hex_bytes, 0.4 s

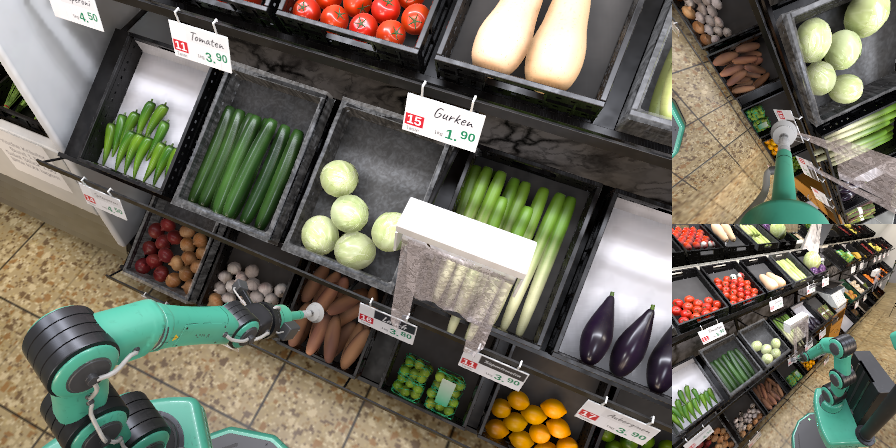R -72 1108 532, 47 76 44, 57 -64 51, 40. Camera 2028, -2 82 57, 100 2 0

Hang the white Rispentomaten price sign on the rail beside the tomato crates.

4678B1A366F8724930000
